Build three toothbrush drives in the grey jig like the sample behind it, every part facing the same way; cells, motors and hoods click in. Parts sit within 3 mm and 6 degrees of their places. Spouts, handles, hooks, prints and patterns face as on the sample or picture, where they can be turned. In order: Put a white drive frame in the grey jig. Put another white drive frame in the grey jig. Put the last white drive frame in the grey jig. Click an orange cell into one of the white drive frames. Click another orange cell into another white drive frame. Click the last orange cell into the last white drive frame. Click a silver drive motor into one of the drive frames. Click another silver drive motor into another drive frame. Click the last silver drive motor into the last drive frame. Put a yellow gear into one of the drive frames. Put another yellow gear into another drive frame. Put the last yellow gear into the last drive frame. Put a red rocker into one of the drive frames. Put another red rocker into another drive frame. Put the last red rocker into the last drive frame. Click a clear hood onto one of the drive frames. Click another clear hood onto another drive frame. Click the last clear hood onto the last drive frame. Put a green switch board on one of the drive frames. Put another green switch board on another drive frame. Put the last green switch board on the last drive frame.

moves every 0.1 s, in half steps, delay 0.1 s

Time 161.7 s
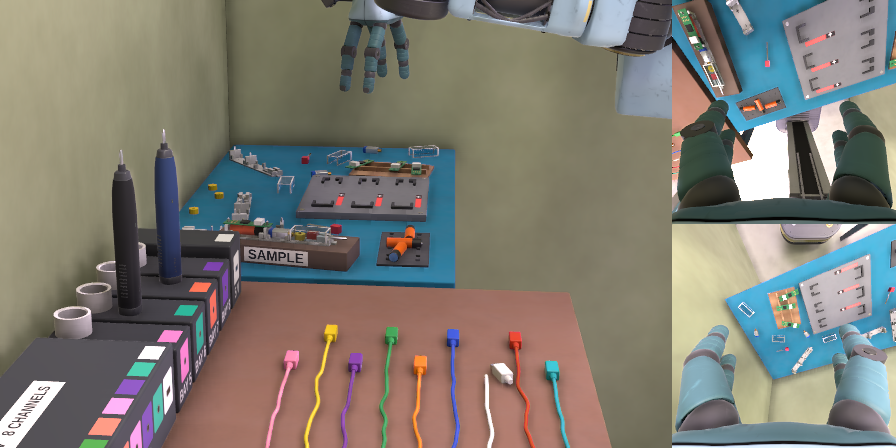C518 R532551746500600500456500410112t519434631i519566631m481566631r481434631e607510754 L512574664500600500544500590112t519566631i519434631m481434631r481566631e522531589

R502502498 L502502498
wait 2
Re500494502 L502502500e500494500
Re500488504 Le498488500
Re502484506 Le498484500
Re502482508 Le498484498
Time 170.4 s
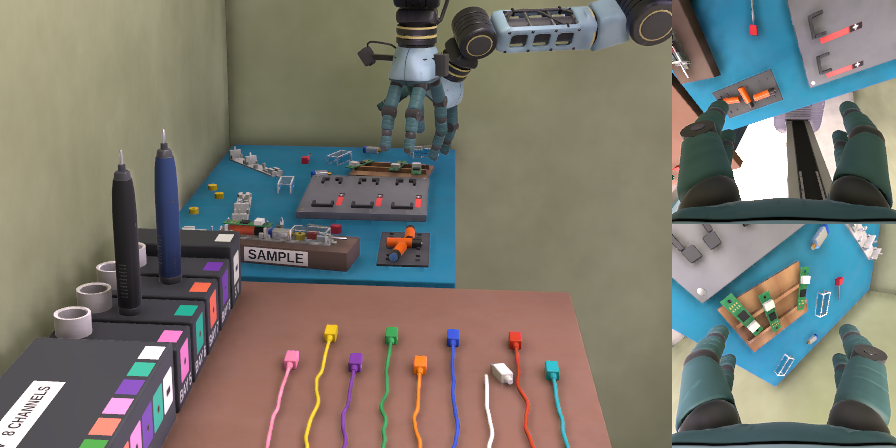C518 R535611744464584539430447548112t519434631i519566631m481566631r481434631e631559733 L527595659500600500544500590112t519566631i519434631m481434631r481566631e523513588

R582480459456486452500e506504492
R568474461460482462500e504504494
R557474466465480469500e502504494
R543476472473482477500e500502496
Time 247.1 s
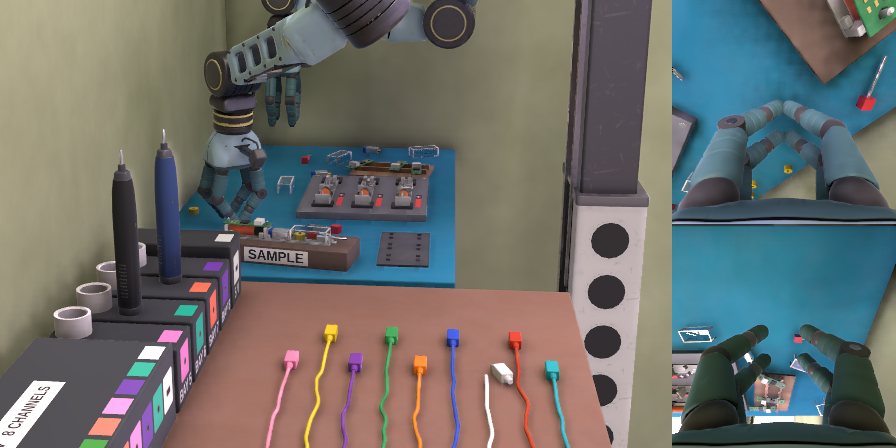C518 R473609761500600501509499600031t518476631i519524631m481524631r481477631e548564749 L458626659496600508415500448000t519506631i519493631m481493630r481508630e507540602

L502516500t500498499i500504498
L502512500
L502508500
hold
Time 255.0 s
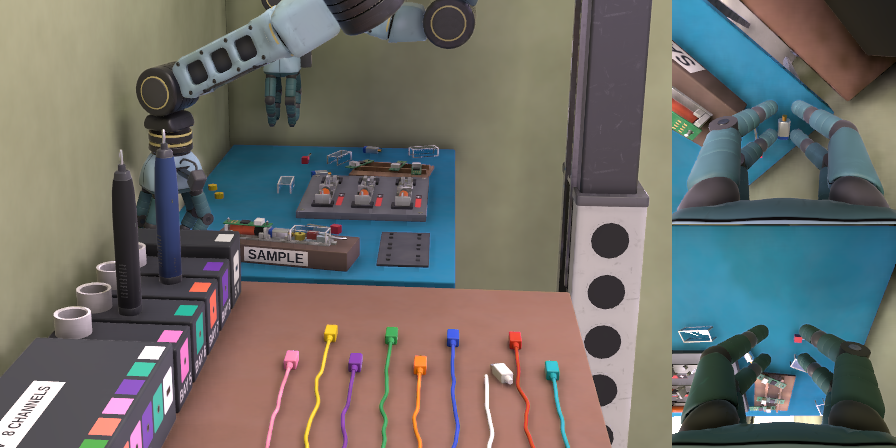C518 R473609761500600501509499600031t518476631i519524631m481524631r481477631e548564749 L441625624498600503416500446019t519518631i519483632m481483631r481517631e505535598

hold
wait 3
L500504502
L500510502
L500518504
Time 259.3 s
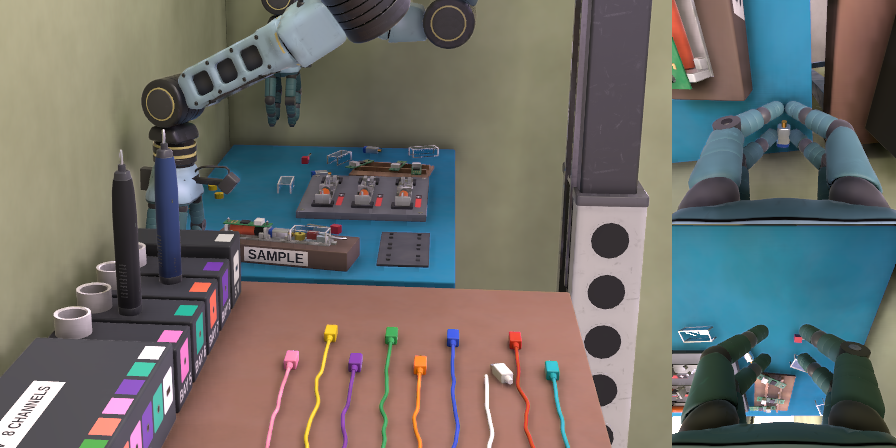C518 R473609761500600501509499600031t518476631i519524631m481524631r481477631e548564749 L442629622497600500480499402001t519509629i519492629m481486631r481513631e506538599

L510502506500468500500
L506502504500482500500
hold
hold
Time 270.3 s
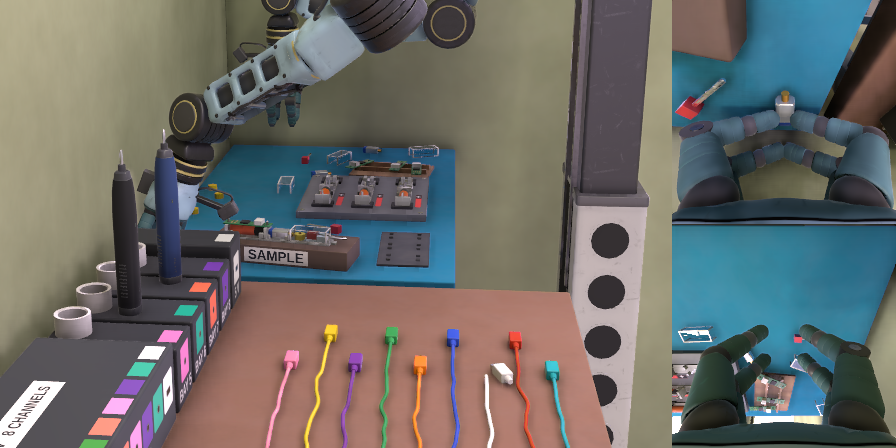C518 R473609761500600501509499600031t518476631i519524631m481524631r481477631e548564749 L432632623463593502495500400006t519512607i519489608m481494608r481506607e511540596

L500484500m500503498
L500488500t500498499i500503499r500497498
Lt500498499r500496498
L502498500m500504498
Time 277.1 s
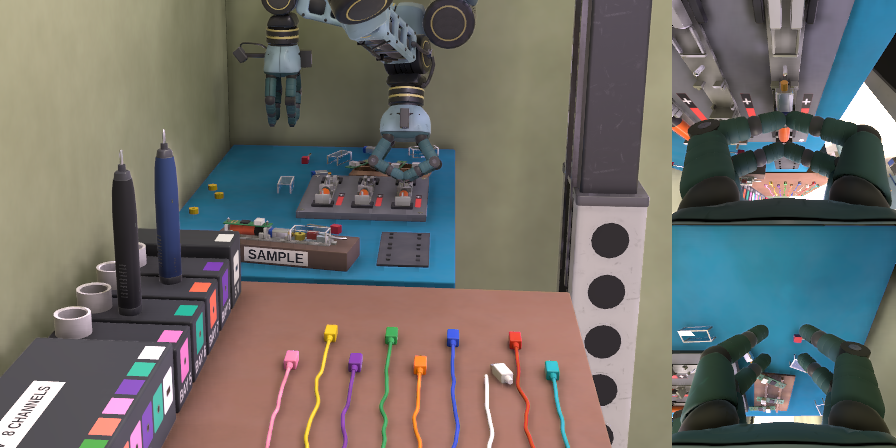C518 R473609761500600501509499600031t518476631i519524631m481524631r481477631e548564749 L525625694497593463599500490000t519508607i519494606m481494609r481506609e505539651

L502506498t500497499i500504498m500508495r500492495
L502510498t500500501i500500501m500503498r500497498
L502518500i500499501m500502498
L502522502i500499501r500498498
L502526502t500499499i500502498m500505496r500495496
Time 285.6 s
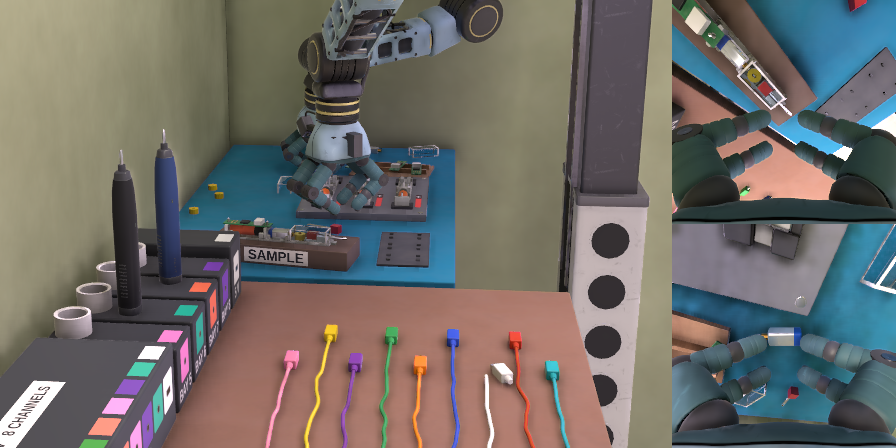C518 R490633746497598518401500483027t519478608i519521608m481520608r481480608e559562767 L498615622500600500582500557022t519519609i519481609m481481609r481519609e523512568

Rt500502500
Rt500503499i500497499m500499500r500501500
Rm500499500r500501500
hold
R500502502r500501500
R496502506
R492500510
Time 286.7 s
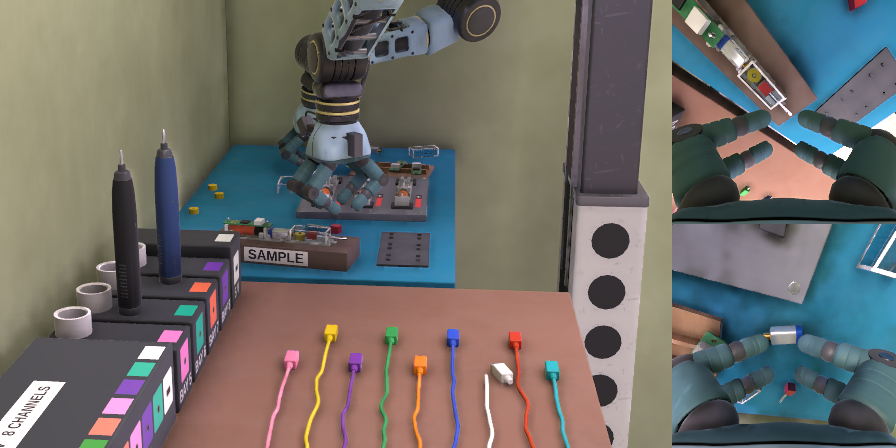C518 R488632748497598518401500483024t519479608i519520608m481518607r481482607e558562768 L498615622500600500582500557022t519519609i519481609m481481609r481519609e523512568

R489504516
R492506510
hold
hold
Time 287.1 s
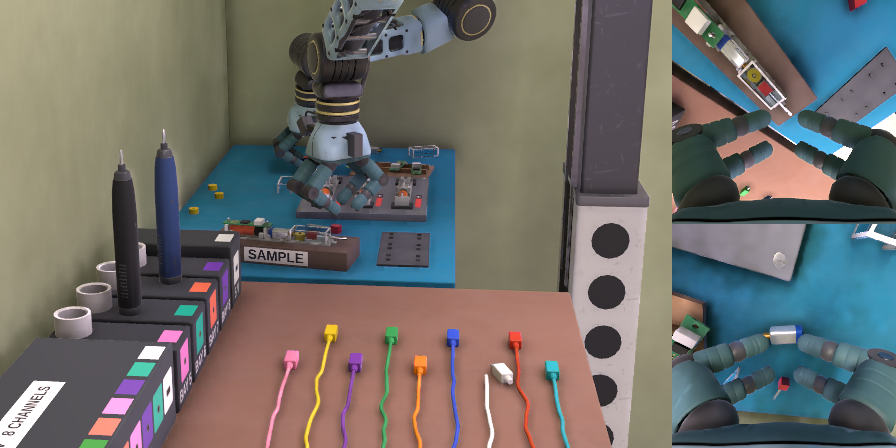C518 R485632751497598517401500483024t519479609i519520608m481517607r481483607e556561769 L498615622500600500582500557022t519519609i519481609m481481609r481519609e523512568

hold
R500502500500500500500
hold
hold
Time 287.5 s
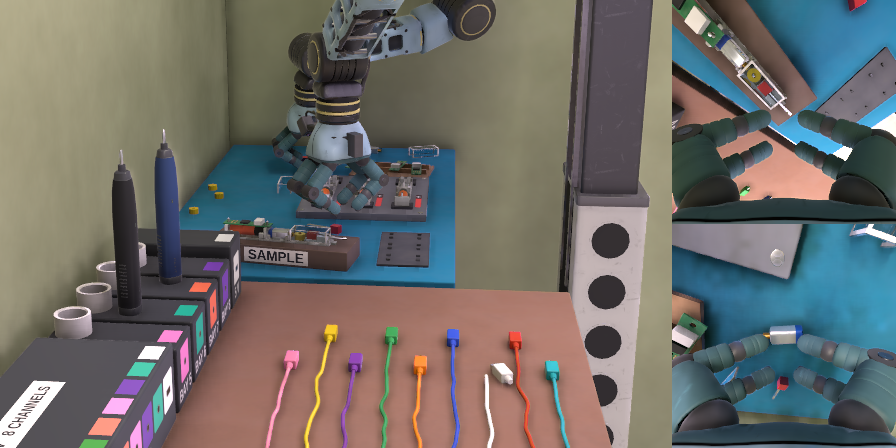C518 R485632751497598517401500483024t519479609i519520608m481517607r481483607e556561769 L498615622500600500582500557022t519519609i519481609m481481609r481519609e523512568

hold
hold
hold
hold
hold
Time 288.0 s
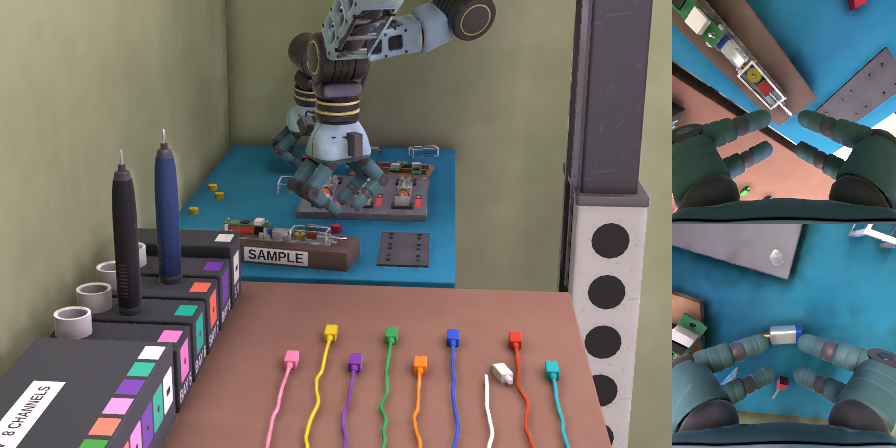C518 R485632751497598517401500483024t519479609i519520608m481517607r481483607e556561769 L498615622500600500582500557022t519519609i519481609m481481609r481519609e523512568

Ri500499500
Rt500501499
Rt500499500i500501500
Rt500497500i500503500m500503500r500497500
Rt500496501i500504501m500505500r500495500
Rt500495502i500507503m500508503r500491503
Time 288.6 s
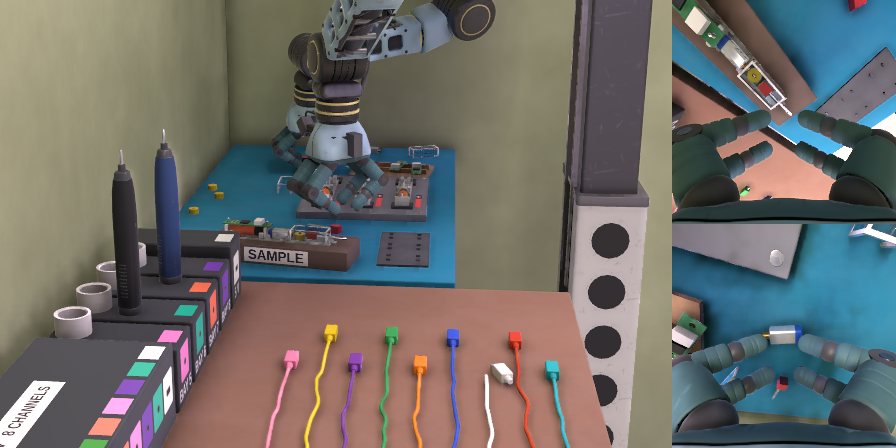C518 R485632751497598517401500483028t519477609i519521608m481519607r481482607e556561768 L498615622500600500582500557022t519519609i519481609m481481609r481519609e523512568

Rt500496502i500506503m500507503
R502500500m500505503r500495503
Rt500499501m500503502r500497502
hold
hold
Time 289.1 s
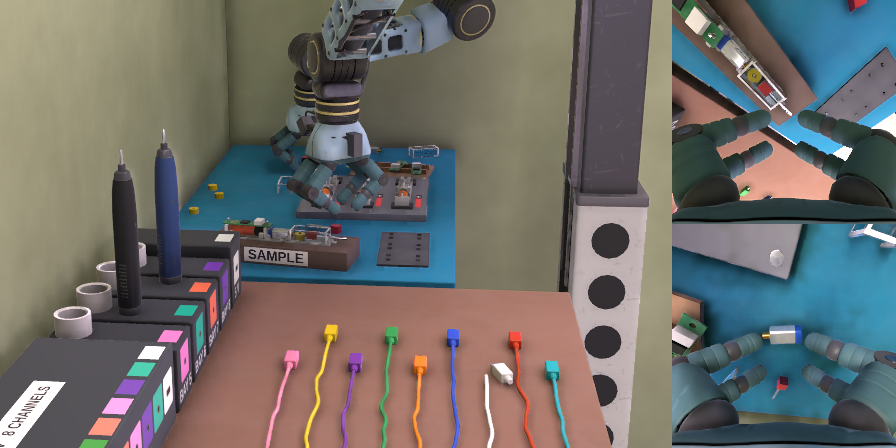C518 R485632751497598517401500483037t519473611i519527611m481527611r481474611e556561768 L498615622500600500582500557022t519519609i519481609m481481609r481519609e523512568

hold
R502494502500506500500t500503498i500497498m500497498r500503498
R504484502500516500500
R508464502500542500500t500503498i500497498
R514450499500570500500t500503499i500496499m500497499r500503499
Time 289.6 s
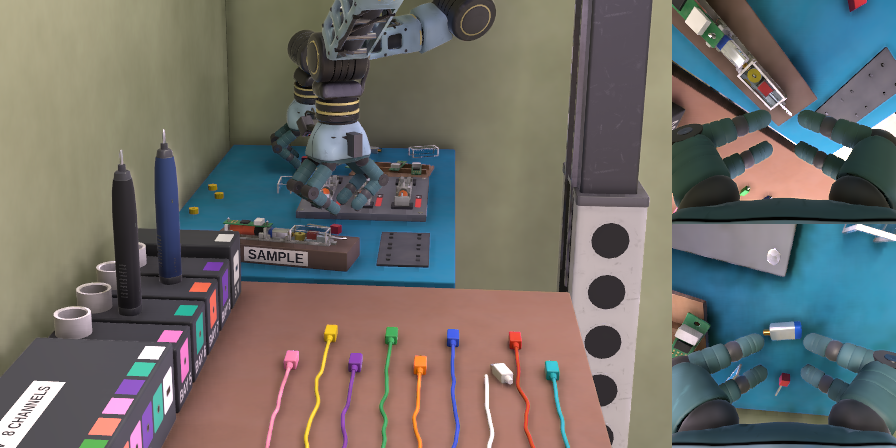C518 R485629752499598518400500493032t519476609i519524609m481524610r481476610e557562768 L498615622500600500582500557022t519519609i519481609m481481609r481519609e523512568

R518456495500602500500t500505500i500495500m500496500r500504500
R520472493502622500500t500502499i500497499m500497499r500503499
R520490489502634498500t500502500i500498500m500497500r500503500
R517498485502636498500t500502499i500497499m500497498r500503498
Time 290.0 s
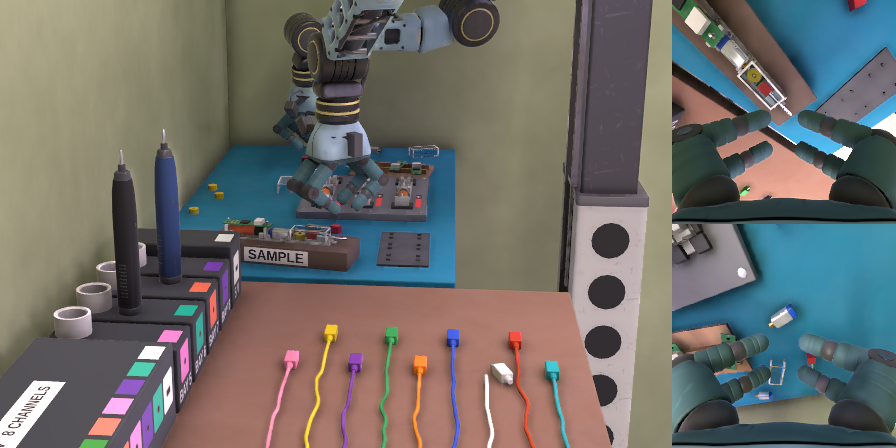C518 R488623750510598514418500557025t519479609i519520609m481521609r481479609e558564759 L498615622500600500582500557022t519519609i519481609m481481609r481519609e523512568

R513502483502624498500t500500501i500500501m500499500r500501500
R511504484502606498500t500500501
R507510488502572498500i500501501
R504516494502542500500
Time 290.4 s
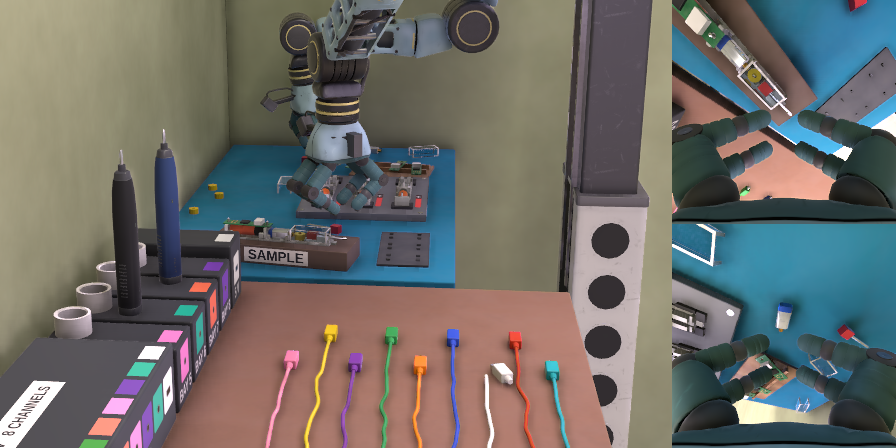C518 R491623747518598505471500596024t519480610i519520609m481520609r481480609e557566747 L498615622500600500582500557022t519519609i519481609m481481609r481519609e523512568

R502516498502518500500t500500499
R502514500
R500510500
hold
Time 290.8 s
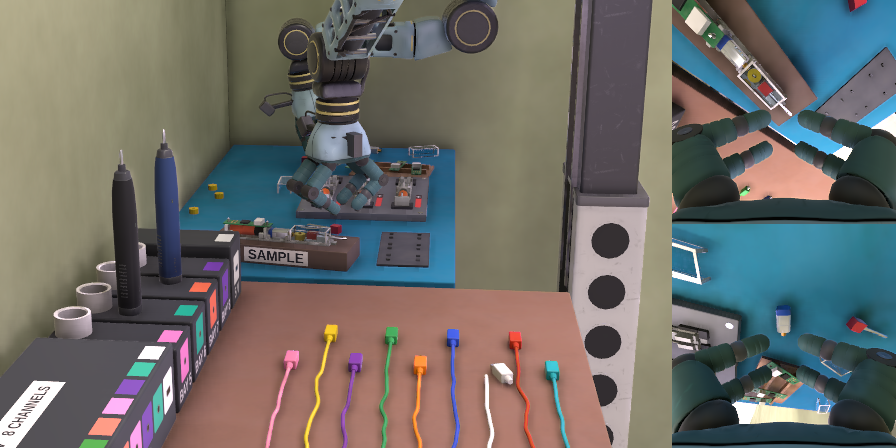C518 R491625747519598504479500598024t519480609i519520609m481520609r481480609e556566746 L498615622500600500582500557022t519519609i519481609m481481609r481519609e523512568

hold
hold
R502510502
R502520502498502502500
R500532500
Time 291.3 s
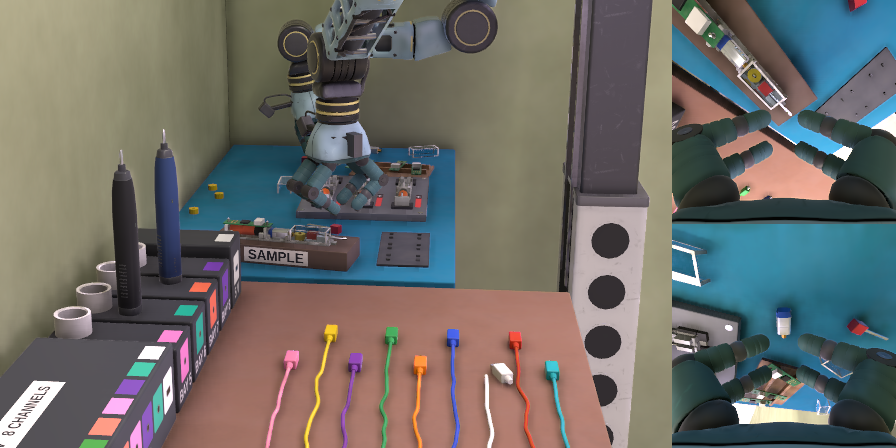C518 R490626747519598504479500598024t519480609i519520609m481520609r481480609e556566746 L498615622500600500582500557022t519519609i519481609m481481609r481519609e523512568

R500538500
R500534500
R502524500
R502514500
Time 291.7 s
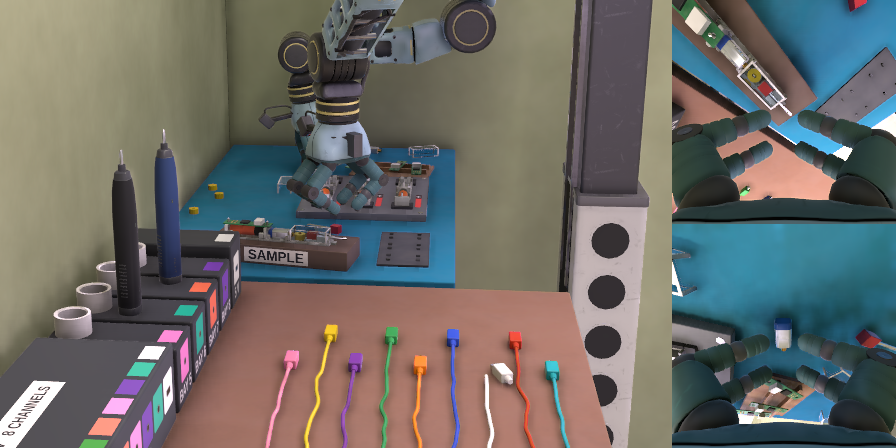C518 R490632747518598504480500598024t519480609i519520609m481520609r481480609e555565746 L498615622500600500582500557022t519519609i519481609m481481609r481519609e523512568

hold
hold
hold
Rt500505500i500495499m500495500r500505500
hold
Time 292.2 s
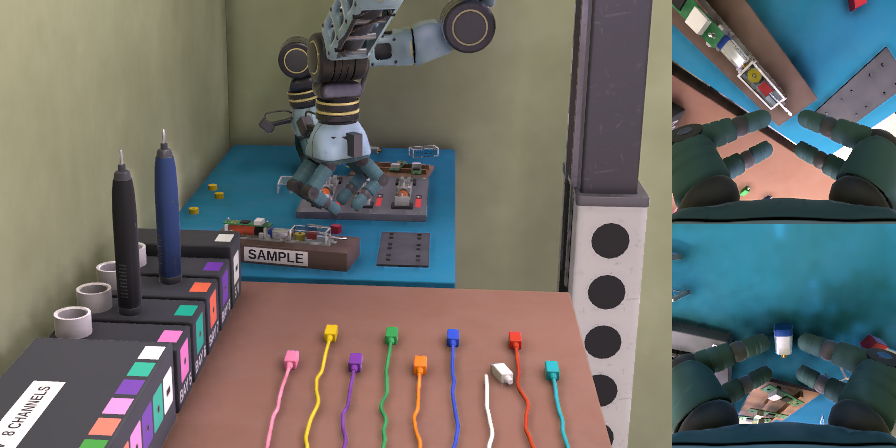C518 R490633747518598504480500598022t519481609i519519609m481519609r481481609e555565746 L498615622500600500582500557022t519519609i519481609m481481609r481519609e523512568

Rt500505500i500495499m500495500r500505500
Rt500505500i500495500m500495500r500505500
Rt500505500i500495500m500495500r500505500
Rt500499500i500500501m500495500r500505500
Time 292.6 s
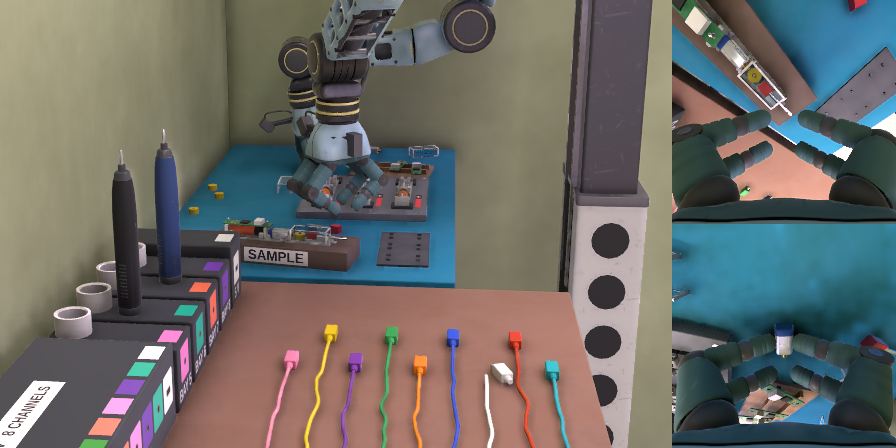C518 R490633747518598504480500598011t519487609i519514609m481513609r481487609e555565746 L498615622500600500582500557022t519519609i519481609m481481609r481519609e523512568

Ri500501500m500495500r500505500
Rm500495500r500505500
Rm500495500r500505500
Ri500499499m500500499r500500499
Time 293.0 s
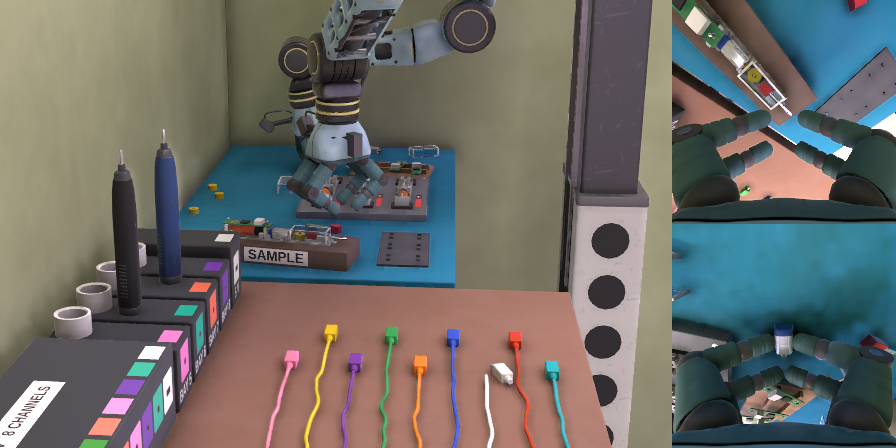C518 R490633747518598504480500598014t519485609i519515609m481507609r481493609e555565746 L498615622500600500582500557022t519519609i519481609m481481609r481519609e523512568

Rt500502499i500496498m500499498r500501498
Rt500504498i500494496m500496496r500504496
Ri500494497
hold
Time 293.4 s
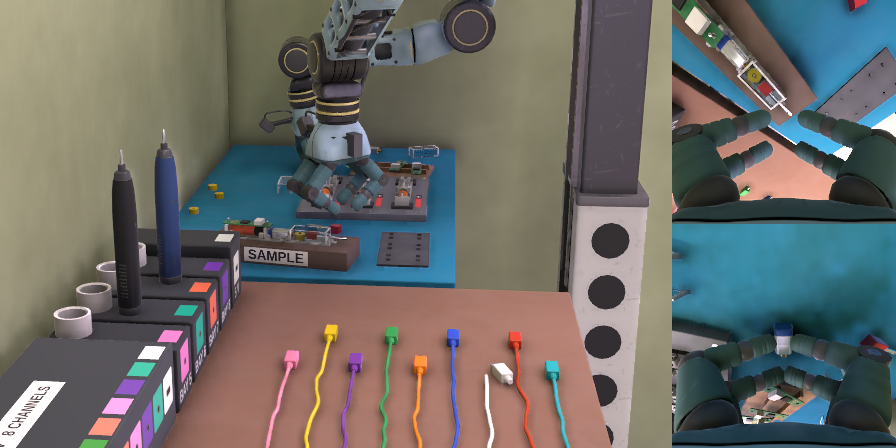C518 R490633747518598504480500598009t519487608i519512608m481506607r481494607e555565746 L498615622500600500582500557022t519519609i519481609m481481609r481519609e523512568

Ri500497499m500498499r500502499
hold
hold
R502496496500496500500
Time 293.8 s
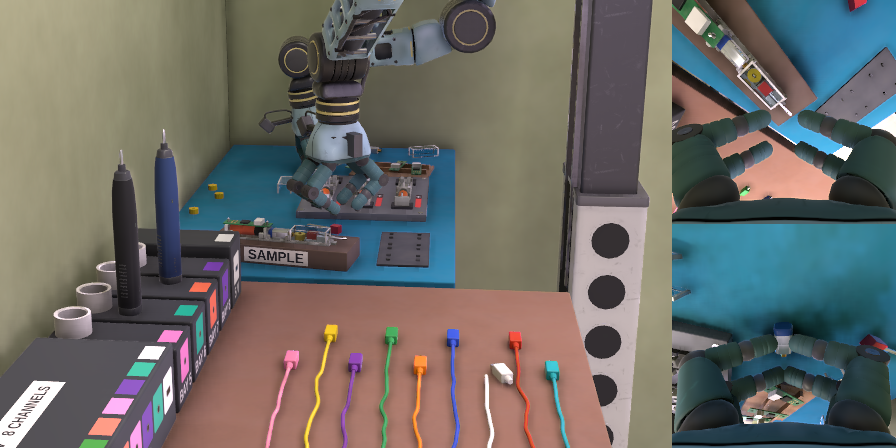C518 R490633747518598503480500598009t519487608i519512608m481506608r481494608e555565746 L498615622500600500582500557022t519519609i519481609m481481609r481519609e523512568

R504484490500488500500
R507458470502470500500
R512436447502448500500t500501500m500497499r500503499 L502500500
R515430419500422500500t500501500i500498499m500496498r500504498e512502507
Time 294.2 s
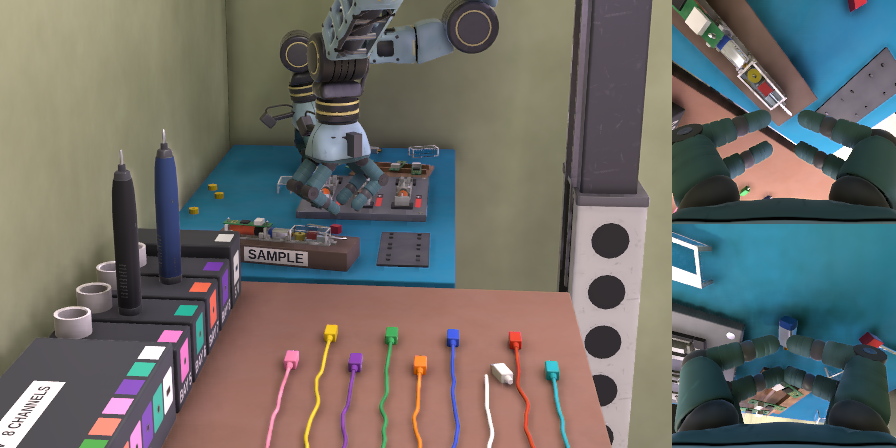C518 R491629744517598506469500595005t519489607i519510607m481506608r481494608e556566746 L498615622501600500582500557022t519519609i519481609m481481609r481519609e523512568

R516440401500404498500t500503502i500497502m500498501r500502501
R513466423500424498500t500503502m500498501
R508486460500458498500t500503501i500497502
Rt500504501i500497501
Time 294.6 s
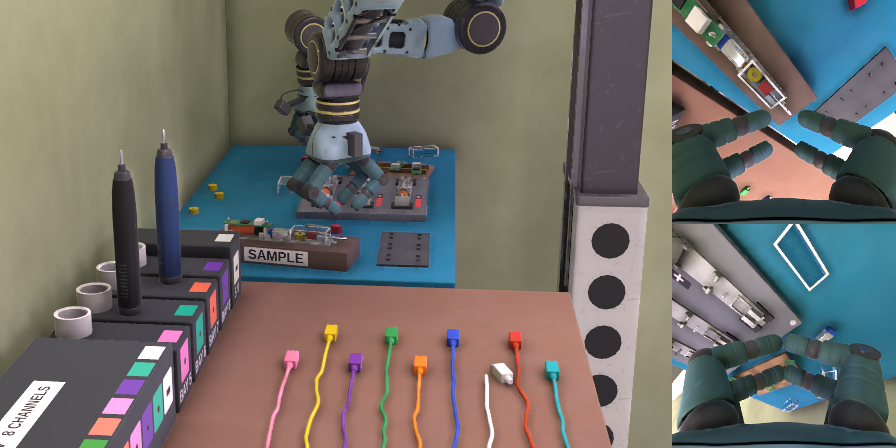C518 R493619730513598514429499570000t519492609i519507608m481506610r481493610e558566747 L498615622500600500582500557022t519519609i519481609m481481609r481519609e523512568

Rt500501499i500499499m500497498r500503498
Rt500502498i500497497m500495496r500506496
R502502502500502500500t500501498i500498498m500496497r500504497
R500500508500508500500t500497500i500503500m500501499r500499499
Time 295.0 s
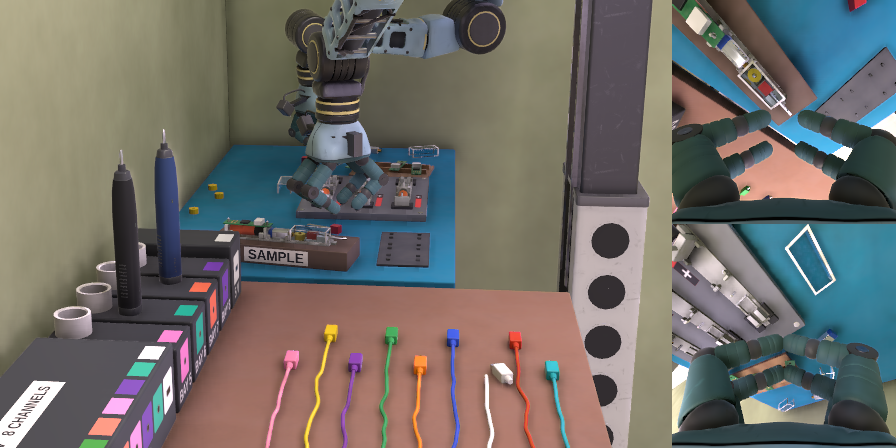C518 R493619729513598514427500568000t518493608i519506608m481506610r481494610e558566747 L498615622500600500582500557022t519519609i519481609m481481609r481519609e523512568

R499498522500520500500t500491501i500510501m500510500r500490500
R496494546498544500500t500490501i500513501m500514500r500486500
R493496568500564500500t500491500
R489504581500578500500
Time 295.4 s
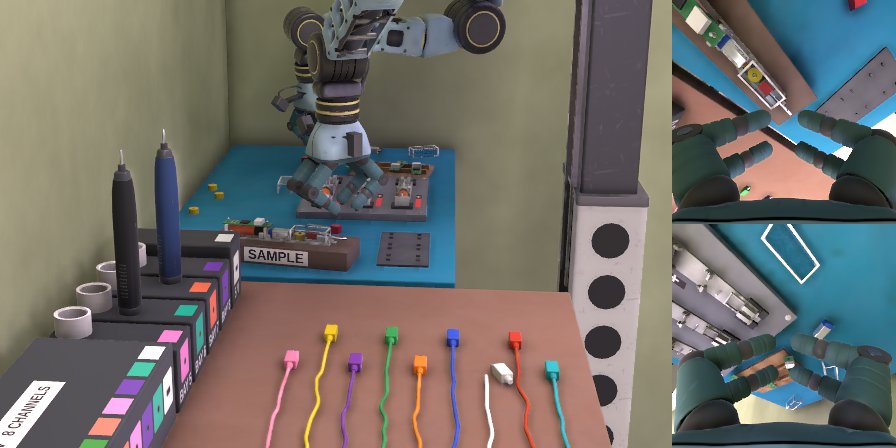C518 R492618734515598511439500579015t518484609i519516609m481516610r481484610e558566747 L498615622500600500582500557022t519519609i519481609m481481609r481519609e523512568

R489516577500574500500
R492532556500556500500m500500499r500500499
R495540534502534500500
R499534516
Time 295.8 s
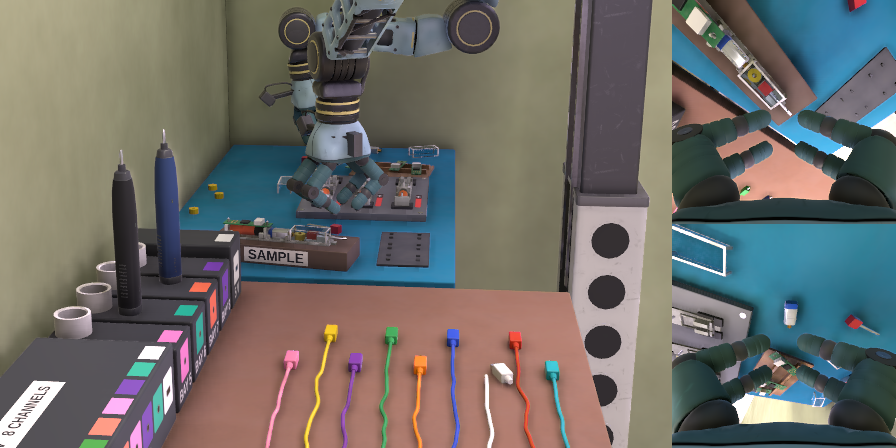C518 R491621746519598504475501597023t518481609i519519609m481520609r481480609e557566746 L498615622500600500582500557022t519519609i519481609m481481609r481519609e523512568

R500524506
hold
hold
R502504500
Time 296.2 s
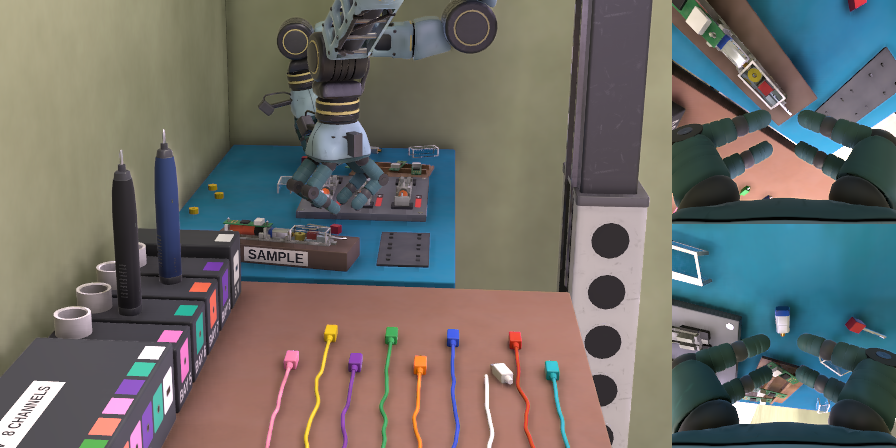C518 R490625747519598504479500598023t518481609i519520609m481519609r481481609e556566746 L498615622500600500582500557022t519519609i519481609m481481609r481519609e523512568

hold
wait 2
R502510500
R502520500
R502532500
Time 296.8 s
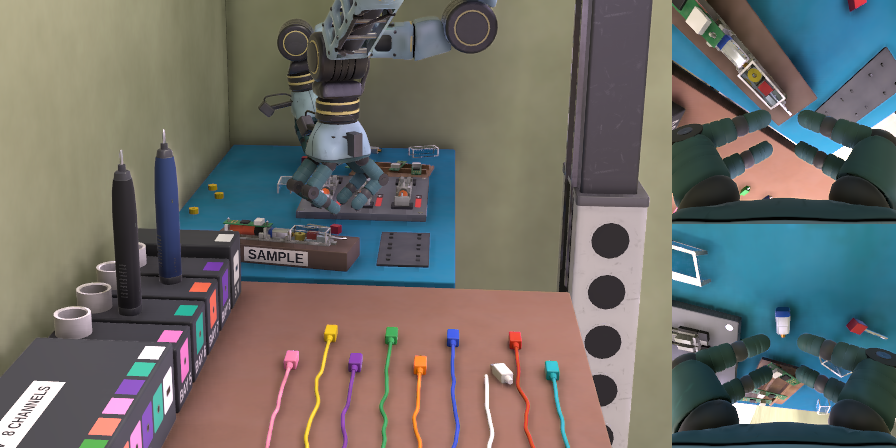C518 R490626747519598504479500598023t518481609i519520609m481519609r481481609e556566746 L498615622500600500582500557022t519519609i519481609m481481609r481519609e523512568

R500538500498500502500
R502534500
R502524500
hold
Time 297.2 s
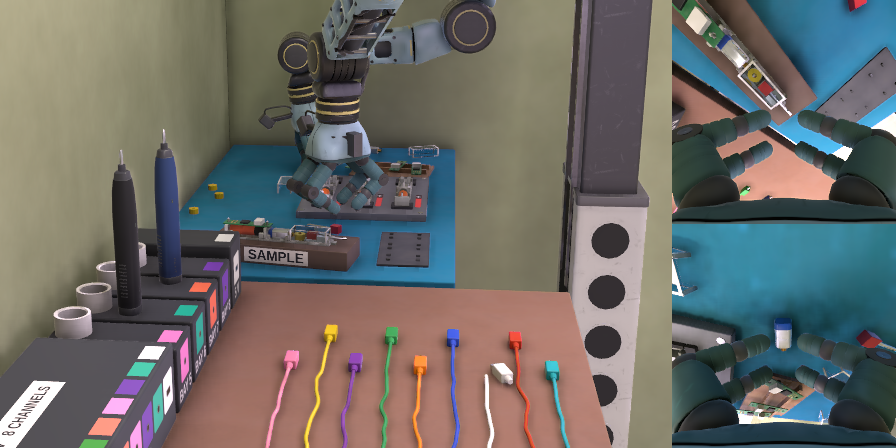C518 R490632747519598504479500598023t518481609i519520609m481519609r481481609e555566745 L498615622500600500582500557022t519519609i519481609m481481609r481519609e523512568

R502506500
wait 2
Rt500505500i500495499m500495500r500505500
hold
Rt500505500i500495500m500495500r500505500
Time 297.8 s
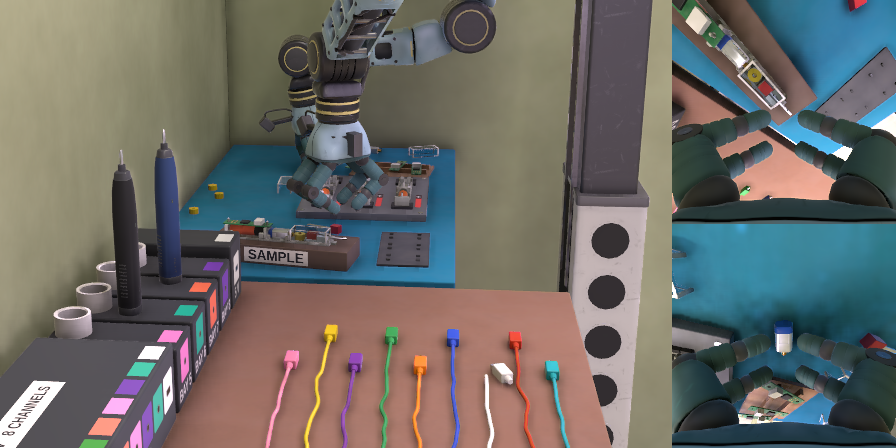C518 R490633747518598504479500598021t518482609i519519609m481518609r481482609e555566745 L498615622500600500582500557022t519519609i519481609m481481609r481519609e523512568

Rt500505500i500495500m500495500r500505500
Rt500505500i500495500m500495500r500505500
Rt500505500i500495500m500495500r500505500
Rt500499500i500501500m500495500r500505500
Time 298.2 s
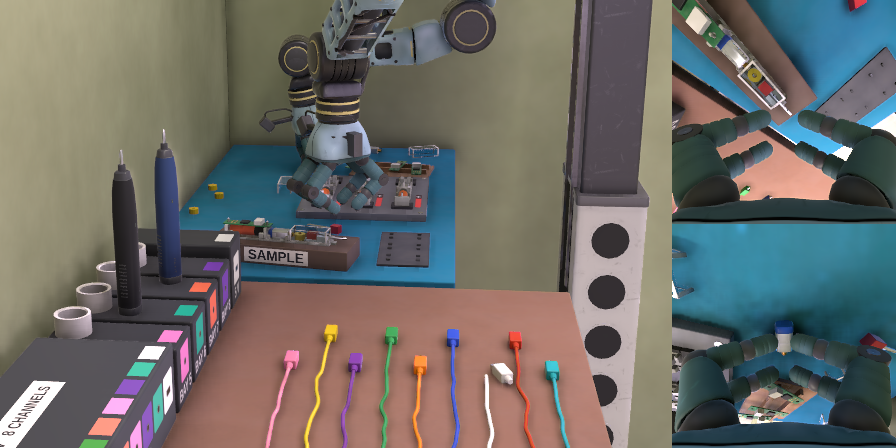C518 R490633747518598504479500598009t518488609i519513609m481512609r481488609e555566745 L498615622500600500582500557022t519519609i519481609m481481609r481519609e523512568

Ri500501499m500495500r500505500
Rm500495500r500505500
Rt500502499i500497499m500500499r500500499
Rt500504498i500495497m500498497r500502497
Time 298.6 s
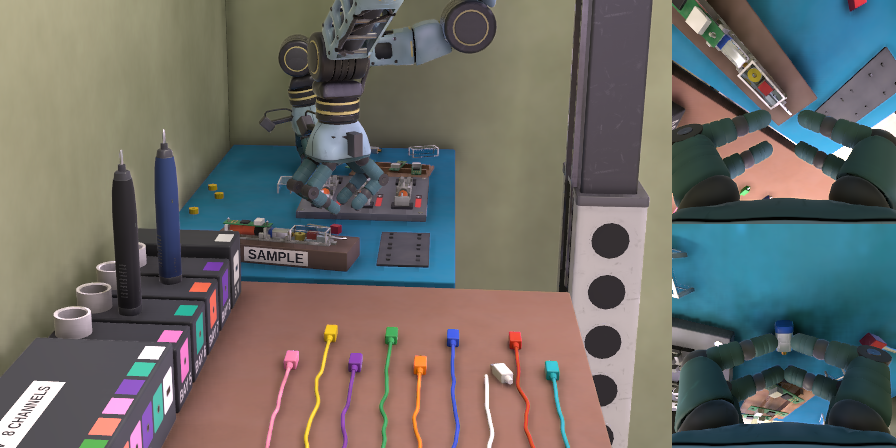C518 R490633747518598503479500598009t518487609i519513609m481507609r481493609e556566745 L498615622500600500582500557022t519519609i519481609m481481609r481519609e523512568

hold
Ri500496498
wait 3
R502502500
R502500500
R502498500
R502494500
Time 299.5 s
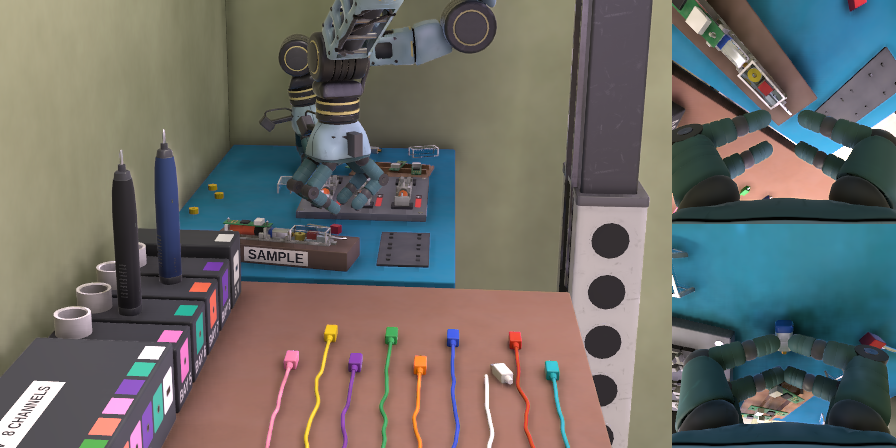C518 R490632747518598504479500598006t518489608i519511608m481507607r481493607e556566745 L498615622500600500582500557022t519519609i519481609m481481609r481519609e523512568

R502490500502500500500
R502484498502496500500t500503498i500495497m500497498r500503498
R504478490500490500500
R507460472500470500500
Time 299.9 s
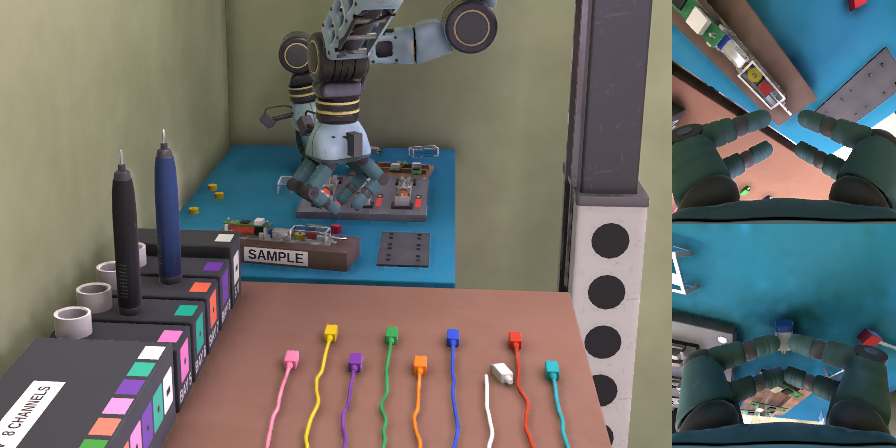C518 R490631746518598504479500598006t518489608i519511608m481506607r481494607e556566745 L498615622500600500582500557022t519519609i519481609m481481609r481519609e523512568

R510444450500448500500m500497498r500503498
R513442421500422500500
R516456397500402498500e502500508
R515478381500388498500
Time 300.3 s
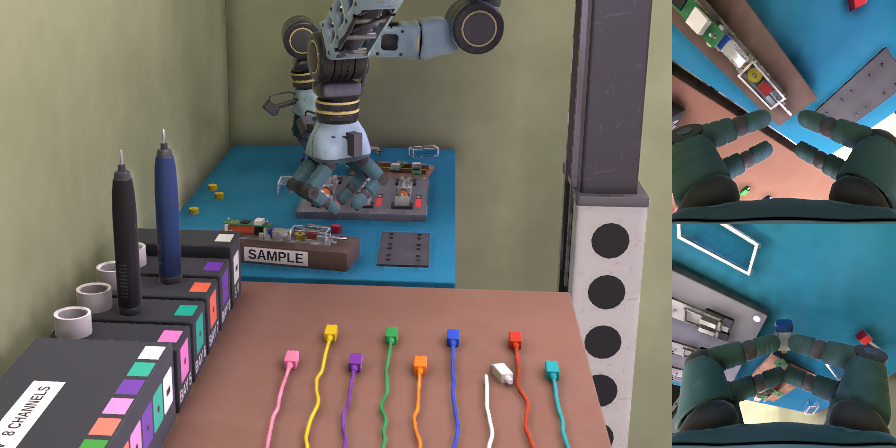C518 R492621736515598510447499585006t519489608i519511608m481506607r481494607e559566745 L498615622501600500582500557022t519519609i519481609m481481609r481519609e523512568

R515496377500384498500
R513510387500394498500
R510516406498410498500
R507518434498438498500
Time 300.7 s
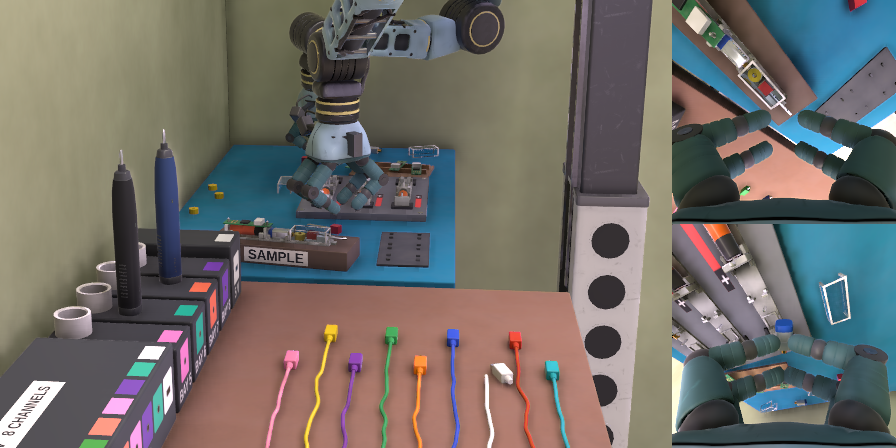C518 R494620716506598519406499534006t519489608i519511608m481506607r481494607e555565745 L498615622500600500582500557022t519519609i519481609m481481609r481519609e523512568

R504518460498462498500
R503514480498482500500
R502510492498492500500
hold
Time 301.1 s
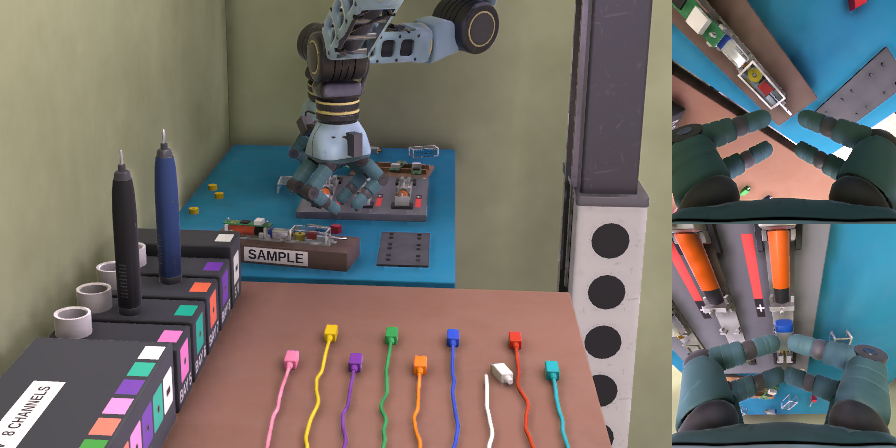C518 R494622709503598520401500512006t519489608i519511608m481506607r481494607e554565744 L498615622500600500582500557022t519519609i519481609m481481609r481519609e523512568

hold
R502504502
hold
hold
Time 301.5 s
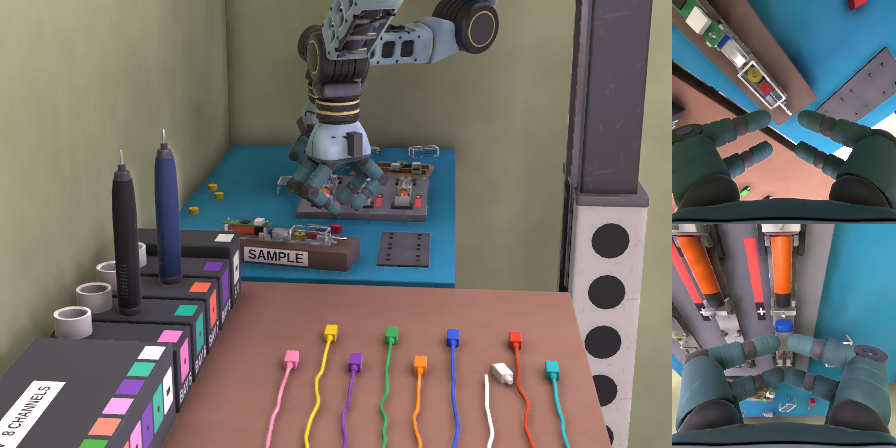C518 R494623709502598519401500511006t519489608i519511608m481506607r481494607e554565744 L498615622500600500582500557022t519519609i519481609m481481609r481519609e523512568

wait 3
R500502502
R502504504500500502500
R502504506
R502506504
R502508502
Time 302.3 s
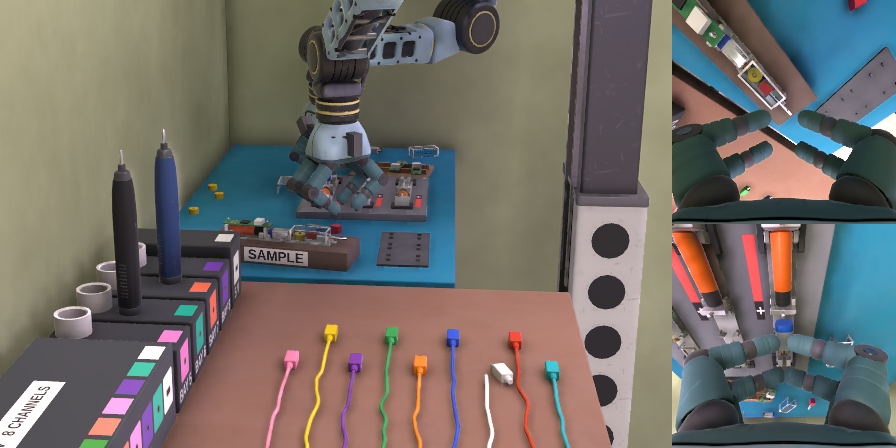C518 R494623709502598519401500511006t519489608i519511608m481506607r481494607e554565744 L498615622500600500582500557022t519519609i519481609m481481609r481519609e523512568

R502512502
R502514500
R502514498
R502512498
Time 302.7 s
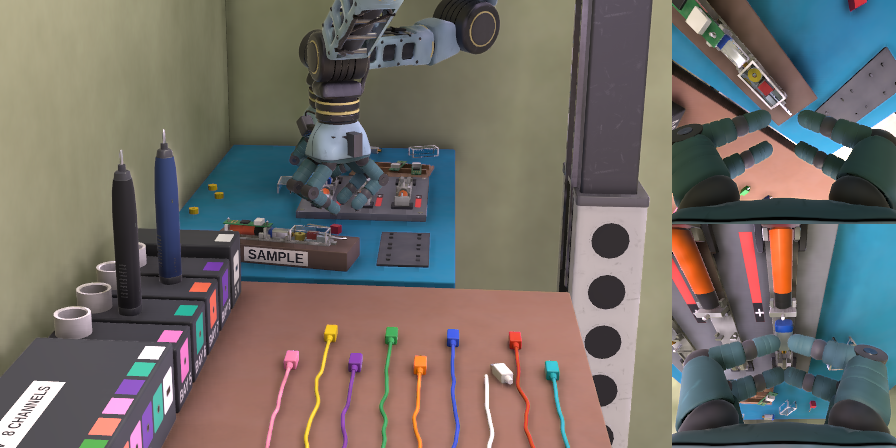C518 R494625709502598519401500511006t519489608i519511608m481506607r481494607e554565744 L498615622500600500582500557022t519519609i519481609m481481609r481519609e523512568

R502512498
R500512500
R500512502
hold
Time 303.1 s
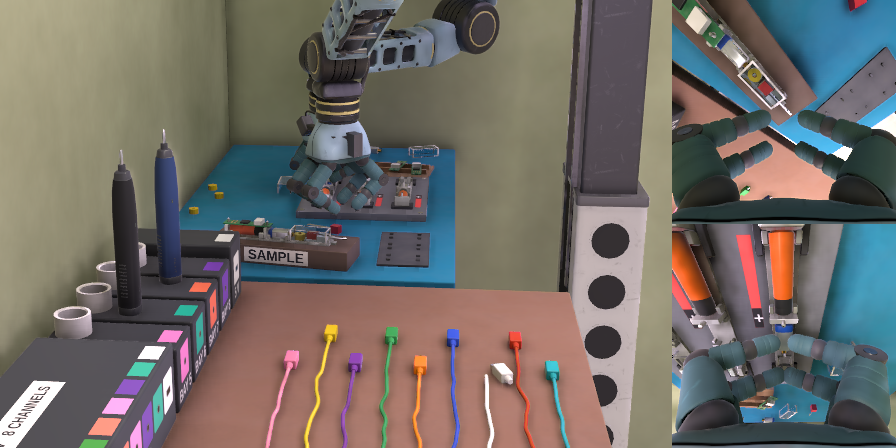C518 R494627709502598519401500511006t519489608i519511608m481506607r481494607e554565744 L498615622500600500582500557022t519519609i519481609m481481609r481519609e523512568

hold
hold
hold
hold
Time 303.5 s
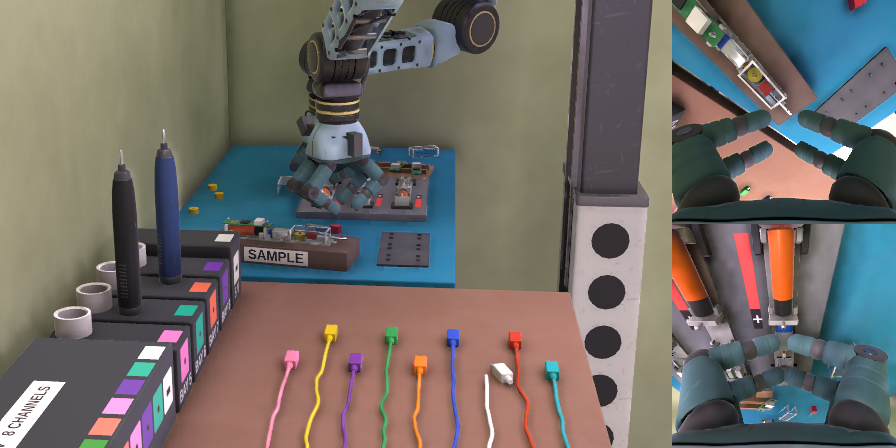C518 R494627709502598519401500511006t519489608i519511608m481506607r481494607e554565744 L498615622500600500582500557022t519519609i519481609m481481609r481519609e523512568

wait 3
Rt500502499i500497498m500498499r500502499
Rt500499500i500499500m500499500r500499500
Rt500498500i500502500m500502500r500498500
Rt500495500i500505500m500505500r500496500
R502502502t500494500i500507500m500510500r500491500
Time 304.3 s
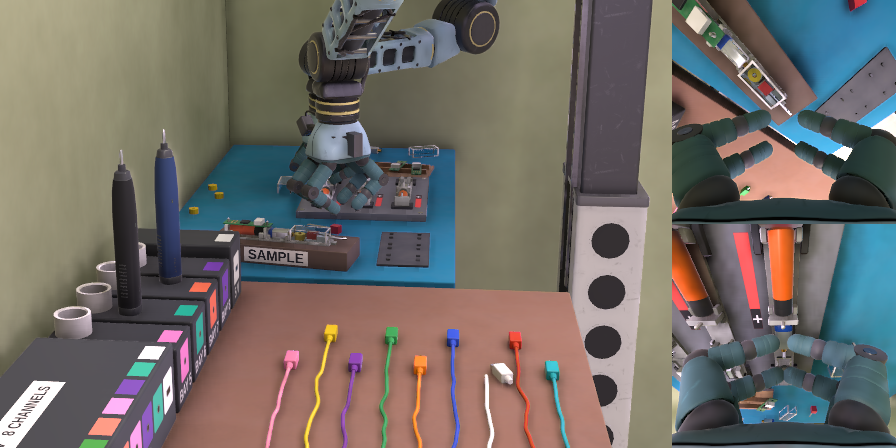C518 R494627709502598519401500511006t519488608i519511608m481507608r481492608e554565744 L498615622500600500582500557022t519519609i519481609m481481609r481519609e523512568

Rm500509501r500491501
hold
Rt500499501i500501501m500503501
R500500502m500502501
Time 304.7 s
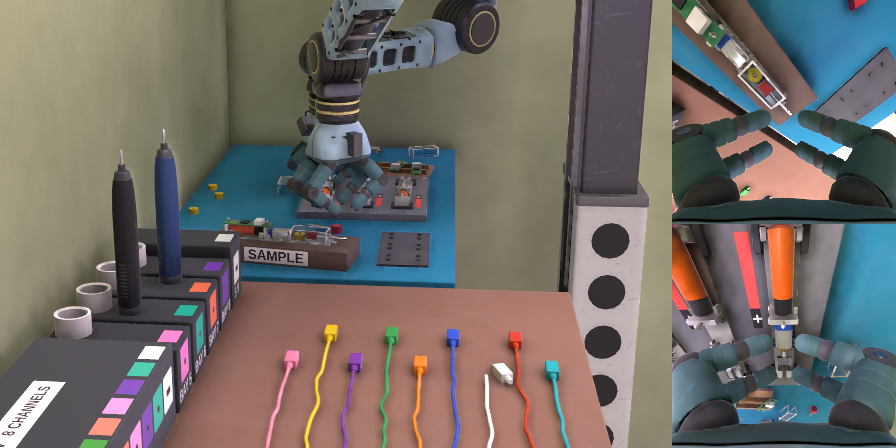C518 R494628709502598519401500511019t518483608i519518608m481516608r481484608e554565744 L498615622500600500582500557022t519519609i519481609m481481609r481519609e523512568

R500496502
R502492502
R502492502
hold
